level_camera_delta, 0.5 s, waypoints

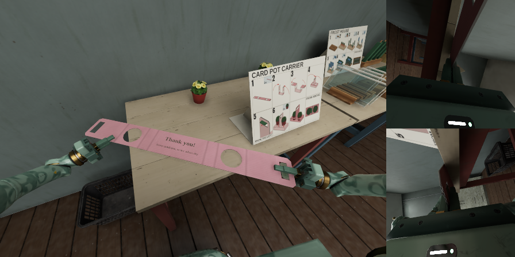R 320 488 246, -96 -1 27, 0 100 1, 2. L -371 491 395, 72 -2 70, -2 -100 0, 1. Base. Head -11 47. Camera 1290, 0 73 68, 100 0 0

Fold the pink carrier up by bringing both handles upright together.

R496431525495499485498 L516444512504498518499
